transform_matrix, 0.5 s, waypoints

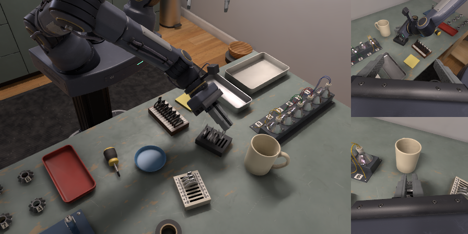R 646 -22 96, 87 3 -50, 15 -97 20, 11. L 370 200 283, 51 -67 -54, -81 -59 -2, 110. Camera 873 -530 666, -44 54 -72, 73 68 5
right matrix: 0.475 0.148 0.867 0.646 0.246 -0.969 0.031 -0.022 0.845 0.198 -0.497 0.096; gripper: 0.011
left matrix: 0.305 -0.805 0.508 0.370 -0.446 -0.592 -0.671 0.200 0.842 -0.022 -0.540 0.283; gripper: 0.110

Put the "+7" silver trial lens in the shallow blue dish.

right matrix: 0.744 0.195 0.639 0.621 0.244 -0.970 0.012 -0.081 0.622 0.147 -0.769 0.106; gripper: 0.000
left matrix: 0.304 -0.805 0.509 0.370 -0.447 -0.593 -0.670 0.200 0.841 -0.024 -0.540 0.283
